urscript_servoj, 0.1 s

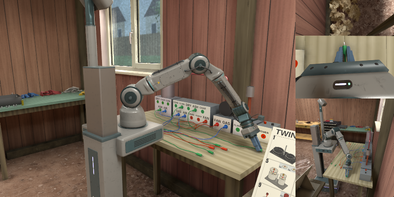R joints 52 58 9 84 114 -31 -81, 459 -536 20, -3 -50 -86, -100 3 1, 12. Torso joints 569. Base. Camera -765 -891 522, 71 67 -19, 68 -73 -2
servoj([0.9142, 1.0189, 0.1632, 1.4748, 1.9853, -0.5465, -1.4088])
rq_move(227)
set_torso([0.569])
set_base([0.000, 0.000, 0.0000])

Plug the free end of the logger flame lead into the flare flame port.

servoj([0.9216, 0.9536, 0.1739, 1.5539, 1.9499, -0.5045, -1.4422])
rq_move(237)
set_base([0.000, 0.000, 0.0001])
